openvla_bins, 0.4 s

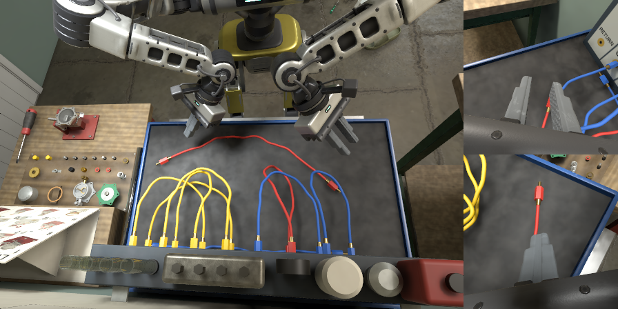R -113 -60 781, -43 65 63, -63 -72 31, 0. L 246 -22 622, 68 63 38, -59 77 -23, 25. Base. Camera 748, -12 -37 -92

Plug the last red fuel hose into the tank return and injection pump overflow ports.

74 124 125 124 147 214 138 105 139 171 126 124 118 117 128 128 128
